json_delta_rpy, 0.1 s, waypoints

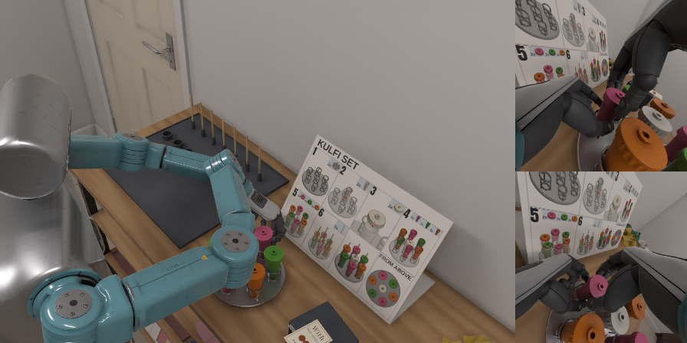R 534 -20 113, 0 0 -100, 61 -79 0, 47, tips 11 14 124, 22 74 125, 5 79 126. L 535 -16 67, -47 -77 -44, -85 52 0, 20, tips 13 -23 124, 15 -71 125, 7 -45 63. Base. Camera 99 -749 1083, 37 65 -67, 87 -49 1

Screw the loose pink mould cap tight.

{"right": {"position": {"x": 0.3, "y": 0.6, "z": -0.5}, "rotation": {"roll": 0.1, "pitch": 0.1, "yaw": 0.5}, "grip": 0.59, "thumb": {"thumb_x": 3.1, "thumb_y": -3.2, "thumb_z": 0.0}, "index": {"index_x": -1.4, "index_y": 8.1, "index_z": 0.0}, "middle": {"middle_x": -0.5, "middle_y": 4.1, "middle_z": -1.0}}, "left": {"position": {"x": 0.4, "y": 0.0, "z": 0.3}, "rotation": {"roll": 0.4, "pitch": -0.3, "yaw": -0.1}, "grip": 0.32, "thumb": {"thumb_x": 1.6, "thumb_y": 7.8, "thumb_z": 0.0}, "index": {"index_x": 0.0, "index_y": -5.9, "index_z": 0.0}, "middle": {"middle_x": 0.0, "middle_y": 0.5, "middle_z": 8.4}}, "base": {"forward": -0.2, "left": 0.2, "turn_left": 0.0}}
